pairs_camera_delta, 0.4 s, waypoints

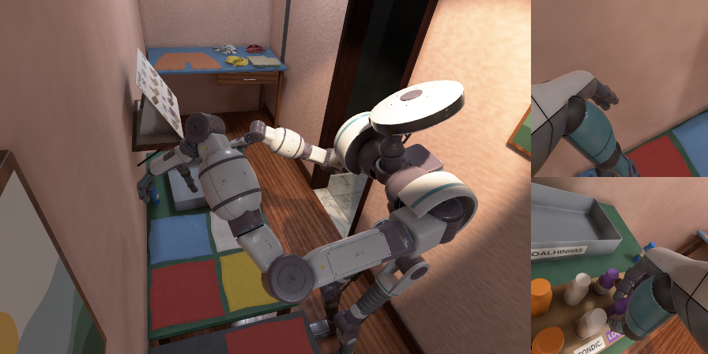R -164 -86 1755, -7 78 62, -85 -37 37, 23, tips 21 36 153, 30 80 154, 5 80 154. L -294 44 984, -7 78 62, 96 -12 26, 119, tips 22 14 152, 30 -130 154, 6 -130 154. Base. Camera 1110, 7 -78 -62

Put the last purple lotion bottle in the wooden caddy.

R: position x=-1 y=+11 z=+9 rotation rx=+0.0 ry=-0.1 rz=+0.1 grip=-15 thumb thumb_x=+1 thumb_y=+14 thumb_z=-4 index index_x=+0 index_y=-10 index_z=-3 middle middle_x=+0 middle_y=-4 middle_z=-2 | L: position x=+0 y=+0 z=+0
